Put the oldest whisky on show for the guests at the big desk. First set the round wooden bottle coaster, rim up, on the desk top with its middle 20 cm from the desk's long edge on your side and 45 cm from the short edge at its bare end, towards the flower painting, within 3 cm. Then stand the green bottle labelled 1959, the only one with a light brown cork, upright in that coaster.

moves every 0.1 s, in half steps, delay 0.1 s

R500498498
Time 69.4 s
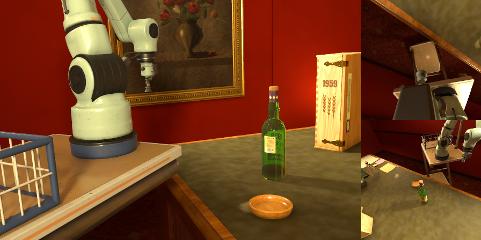C511 R470532558500600500589500453040e425416510

R506502494
R513508485
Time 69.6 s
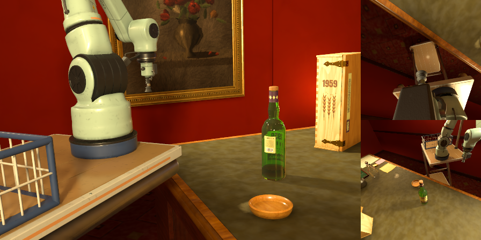C511 R470532557500600500589500453040e425416510

R530518470
R547528455
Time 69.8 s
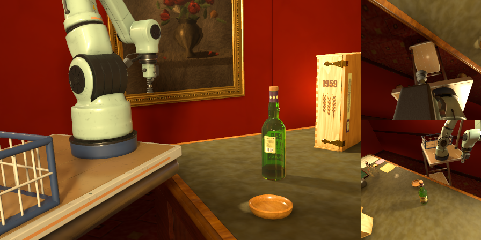C511 R472534555500600500589500454040e426416511

R558536442
R566540437
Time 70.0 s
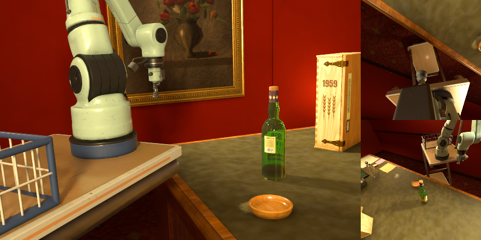C511 R478538550500600500589500453040e429417513

R570544433
R570544433
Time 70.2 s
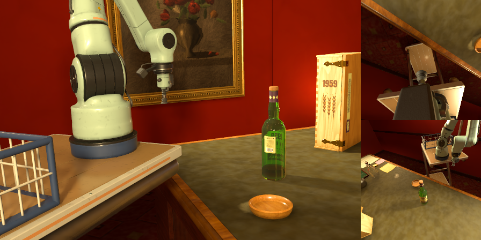C511 R486542543500600500589500454040e435417518

R570542433
R570542433e589524542
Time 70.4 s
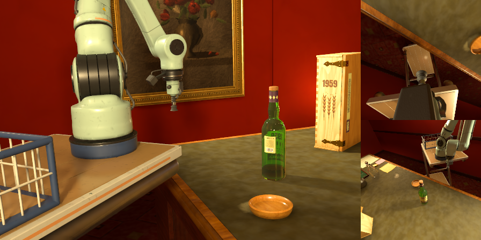C511 R493548536500600500589500454040e443419523

R570542433e599526535
R570544433e610528522
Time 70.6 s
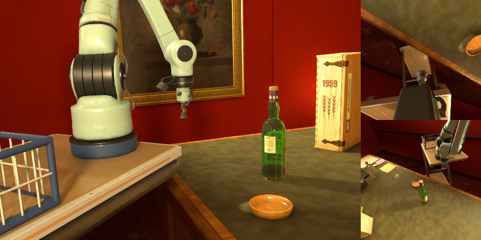C511 R501553529500600500589500453040e453421527

R570544433e615530508
R568542433e614532496
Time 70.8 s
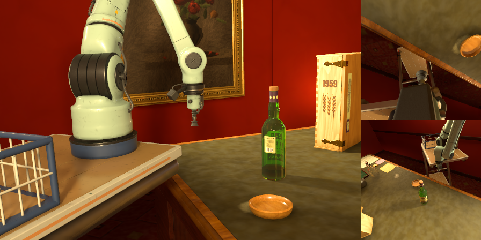C511 R509558522500600500589500454040e465424530

R568542433
R570542433
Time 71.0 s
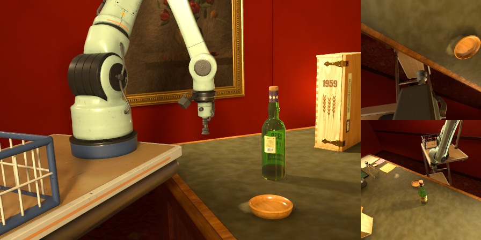C511 R517563514500600500589500454040e478428530

R570542433
R568542433
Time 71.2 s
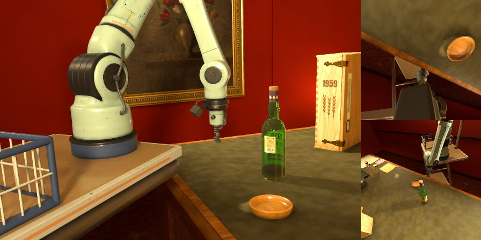C511 R525568507500600500589500454040e490432527

R568542433
R568542435
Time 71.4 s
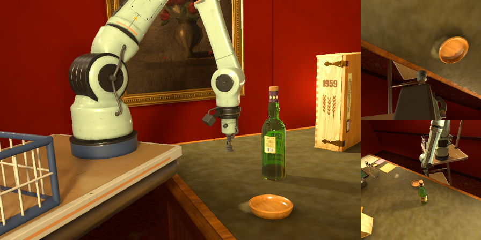C511 R532573500500600500589500453040e502436523

R568544435e577550461
R566546435e573552461
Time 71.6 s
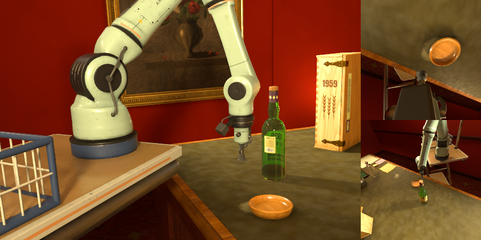C511 R540578493500600500589500454040e511441518

R558552442e569556459
R549562452
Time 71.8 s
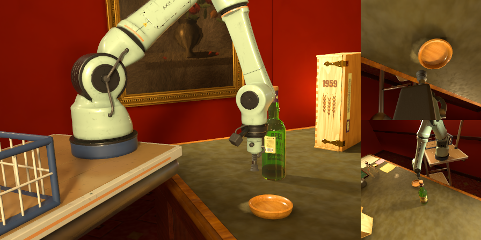C511 R547583486499600500589500454040e519447514

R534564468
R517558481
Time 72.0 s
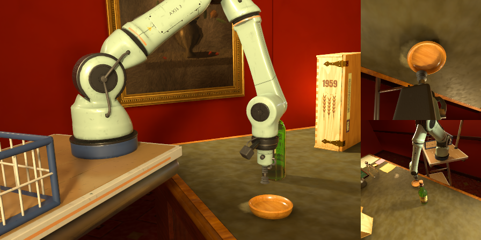C511 R552591481499600500589500454040e527454510

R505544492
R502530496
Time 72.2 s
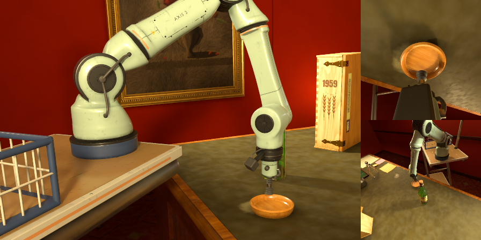C511 R554597480499600500589500453040e532460507

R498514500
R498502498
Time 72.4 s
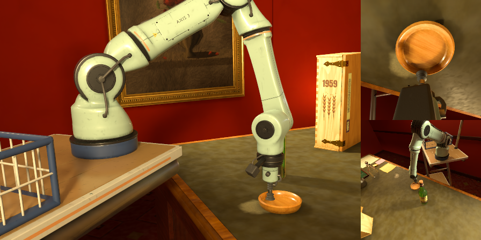C511 R554600480500600500589500454040e534463505

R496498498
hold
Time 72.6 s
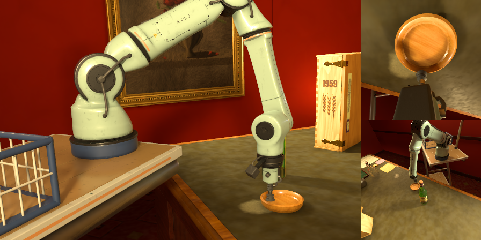C511 R554600480500600500589500453040e535464505

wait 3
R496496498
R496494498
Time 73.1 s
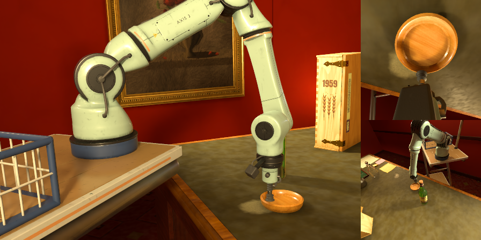C511 R554600480500600500589500453040e535464505

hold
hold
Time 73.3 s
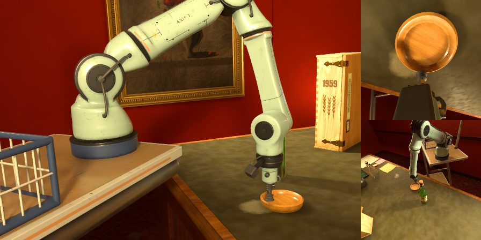C511 R554600479500600500589500453040e534463505

R500498500
R504496506
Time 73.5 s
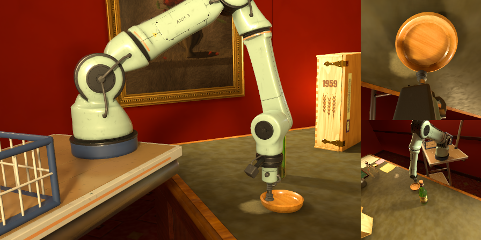C511 R554600479500600500589500453040e534463505

R511492511
R521492519
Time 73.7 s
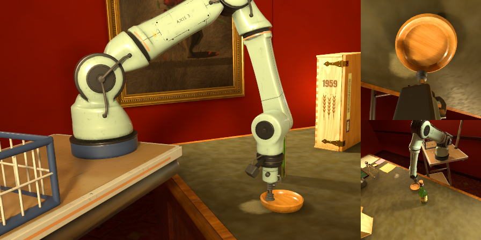C511 R555600480500600500589500454040e534463505

R532496526
R532502526
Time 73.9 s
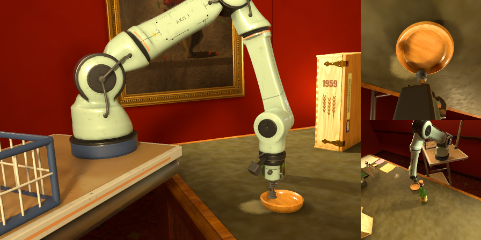C511 R557599482500600500589500453040e533464508

R525506520
R517504515
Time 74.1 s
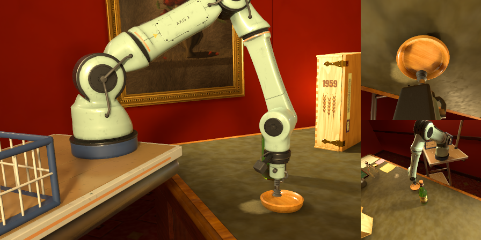C511 R561600485500600500589500453040e533465512

R509502509
hold
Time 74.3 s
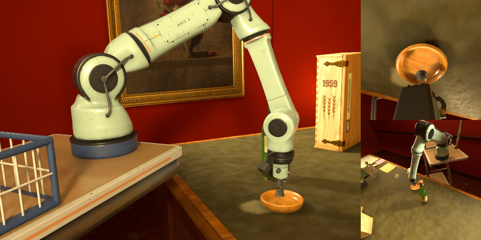C511 R563600487500600500589500454040e533467513

R500500500
hold
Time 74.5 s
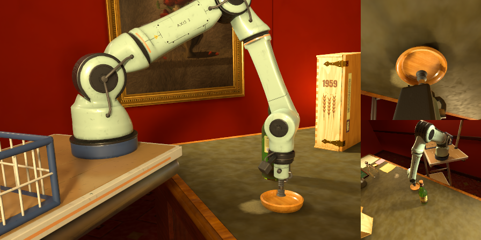C511 R564601487500600500589500454040e533467514

hold
R498496498500500500460
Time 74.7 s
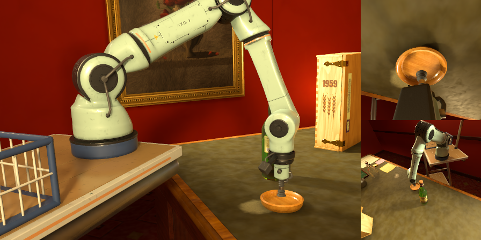C511 R564601487500600500589500453040e534468514

R498502498
R498506500
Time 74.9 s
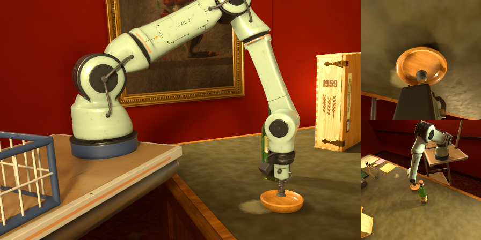C511 R564601487500600500589500453040e534468514

R498508500
R498508500
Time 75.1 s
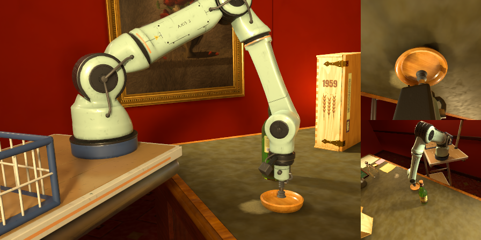C511 R564602487500600500589500454000e534469514

R498510500
R498510500
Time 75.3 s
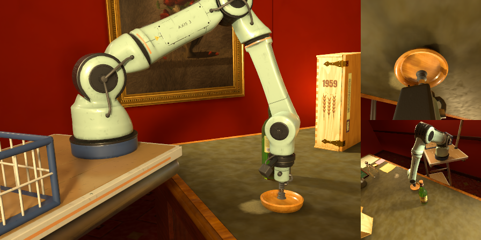C511 R564603487500600500589500453000e535469514

R498508500
R498508500
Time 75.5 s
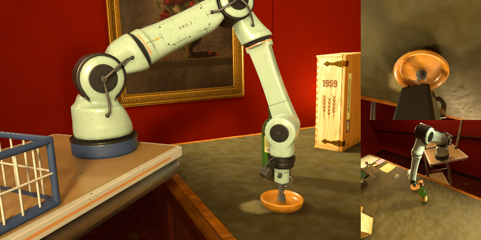C511 R564604487500600500589500453000e535471513

R498508500
R498508500e504510504
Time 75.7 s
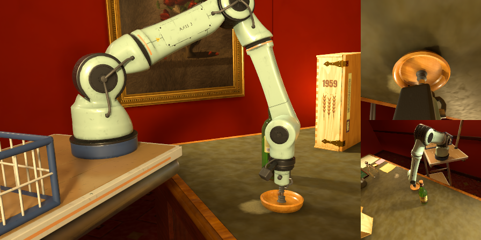C511 R564606488500600500589500453000e536472513

R498508500e504510504
R498498500e500498498
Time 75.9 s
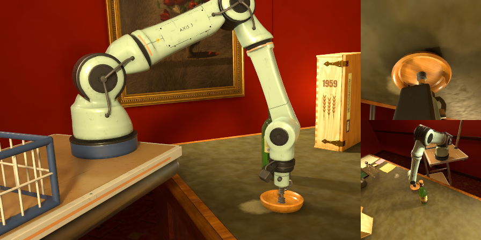C511 R564607488500600500588500453000e536473514

hold
hold
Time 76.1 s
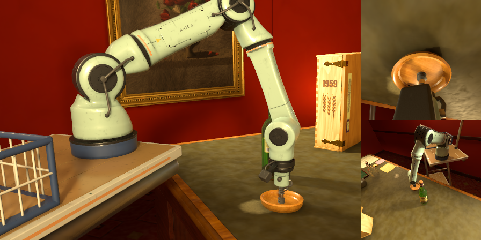C511 R564607488500600500589500453000e536472513

hold
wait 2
R498484498
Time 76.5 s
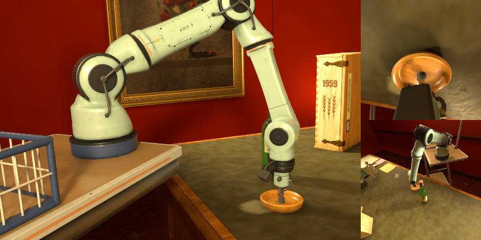C511 R564607488500600500589500453000e536472513

R496468500
R481450511
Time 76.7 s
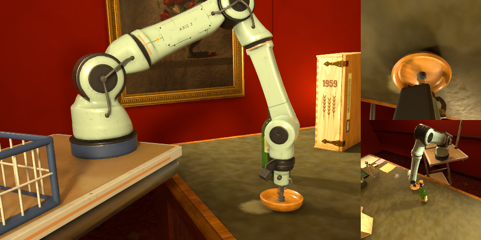C511 R564604488500600500589500453000e536471513

R457444523
R434460537
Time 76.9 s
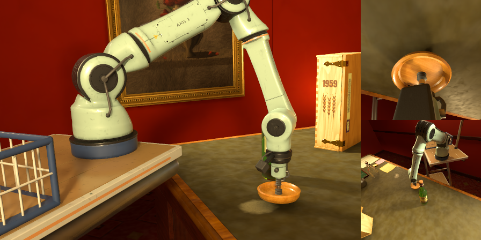C511 R561599489500600500589500453000e533467514

R419482548
R414494556
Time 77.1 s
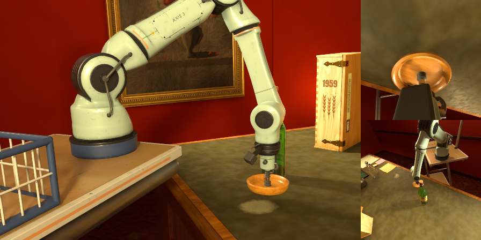C511 R553596494500600500588500453000e529461516

R416496562
R427498573
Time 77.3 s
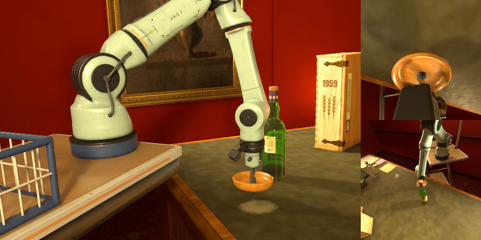C511 R544595501500600500589500453000e525458519

R442498584
R458498593e444502584
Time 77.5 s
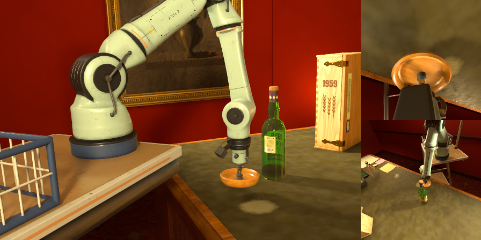C511 R537595509500600500588500453000e521456524

R473498598e434508593
R487498601e428514591
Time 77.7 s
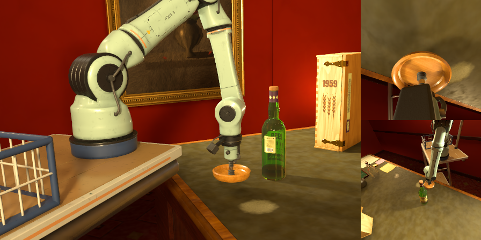C511 R533595520500600500589500453000e515456533

R499498602e426520585
R505498604e427524577
